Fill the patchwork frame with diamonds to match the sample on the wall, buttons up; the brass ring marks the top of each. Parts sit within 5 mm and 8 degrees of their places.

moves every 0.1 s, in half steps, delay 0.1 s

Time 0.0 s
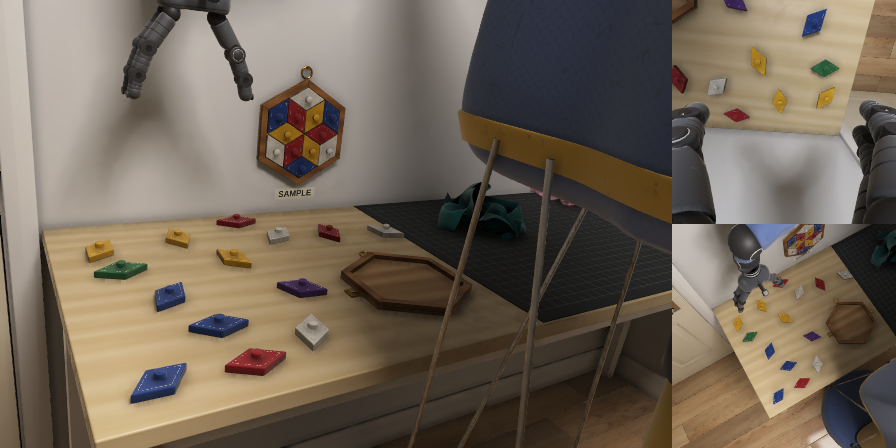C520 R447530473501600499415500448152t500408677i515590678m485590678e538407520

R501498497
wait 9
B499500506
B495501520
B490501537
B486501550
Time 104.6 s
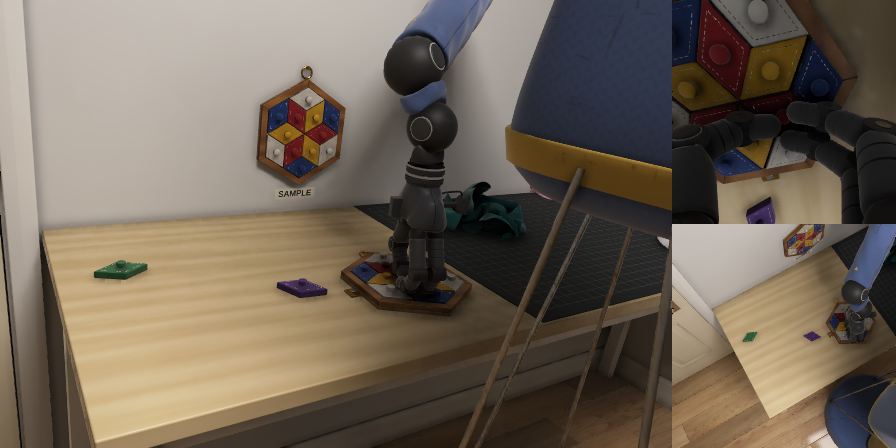C520 R543599458503600497526496404002t500485658i515512660m485507658e572464552

Rt500502500i500496498
R499502498t500501500i500499499
Rt500499500i500501500m500501500
Rt500498500i500502500m500503500
Rt500496500i500503500m500504500
R501500497t500495500i500504500m500505500
Rt500491502i500508501m500510501
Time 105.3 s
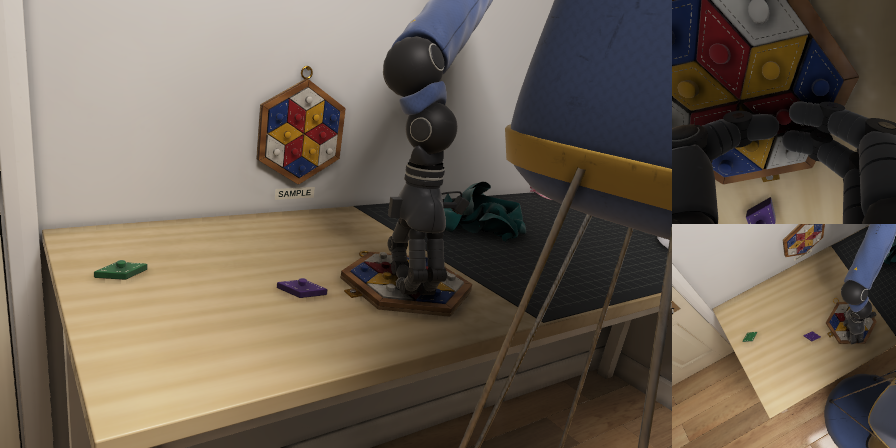C520 R542599458503600497526496404007t500483657i515515659m485510658e572464552

R501494497t500492502i500506500
R500484500t500493502i500503500
R500466500m500503501e505468506
R499444503t500502500e506450508
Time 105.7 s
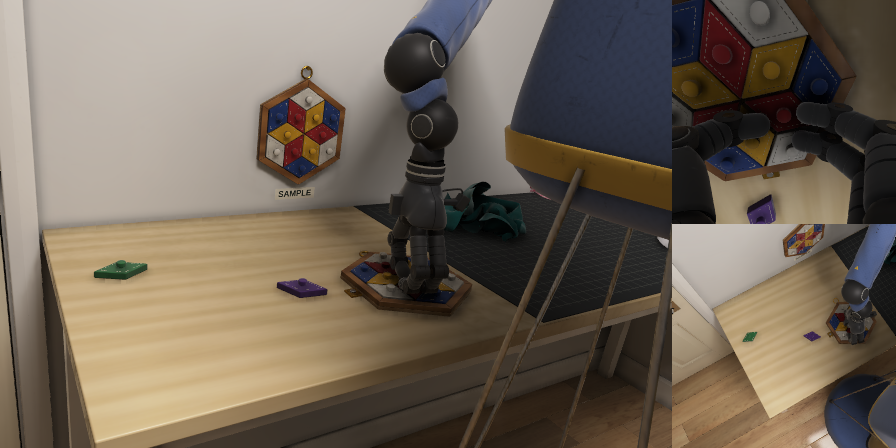C520 R543597458503600497526496404023t500474659i515521660m485519659e572463552

R499424507t500497499i500507500m500508500e512432510
R498408513t500489501i500515502m500516502
R497398520t500485508i500522515m500523515
R498398526t500475518i500520516m500520516
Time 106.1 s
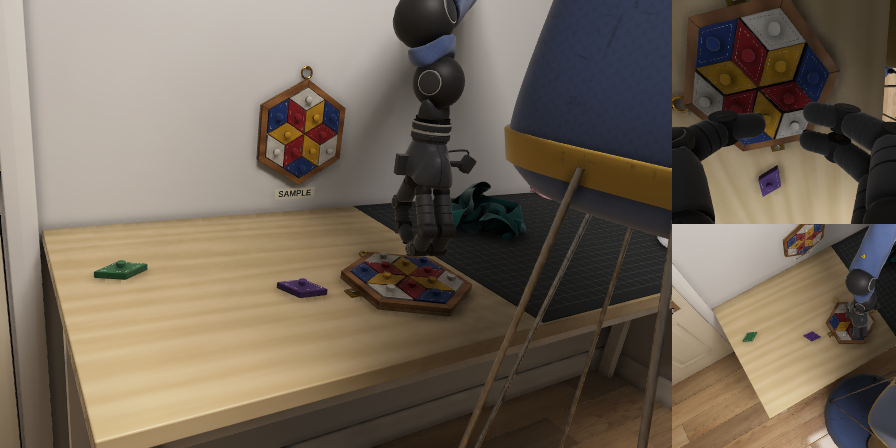C520 R542579461503600497526496404040t500468660i515531662m485531662e574449553

R496406527t500476515i500524512m500523512e549416512
R495422525t500482508i500517505m500517505e546422510
R494440519i500511502e540442508
R497462511
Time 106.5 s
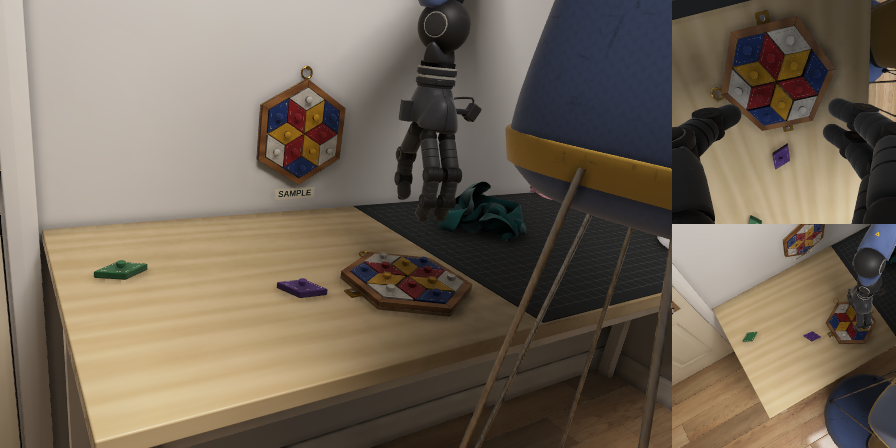C520 R542561467503600497526496404094t500441678i515558678m485558678e582430556

R498482505t500498499
R498492501i500501500
hold
hold
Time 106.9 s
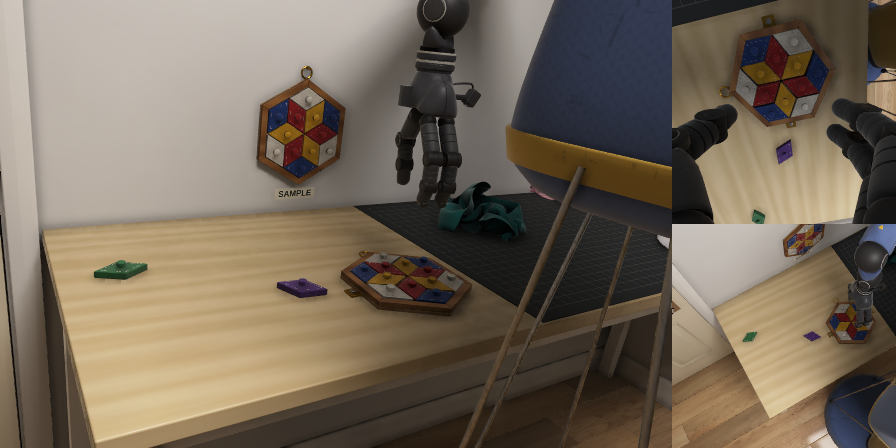C520 R541557469503600497526496404099t500438677i515560678m485560678e585426556

hold
hold
hold
hold
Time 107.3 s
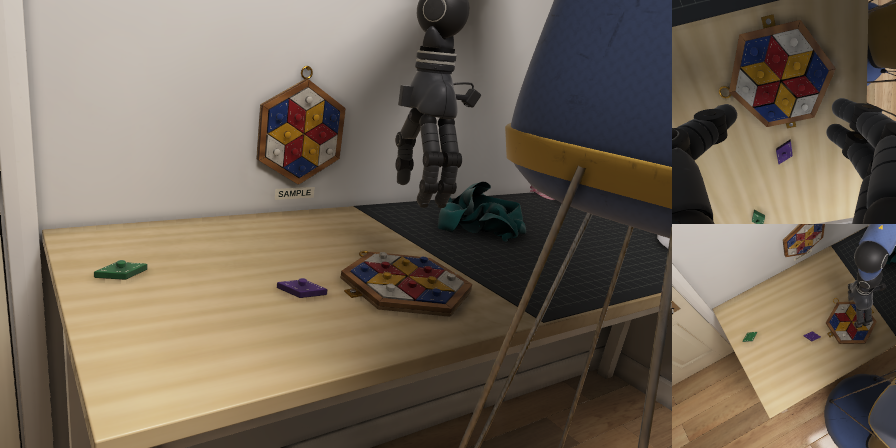C520 R541557469503600497526496404099t500438676i515560678m485560678e585426556

hold
hold
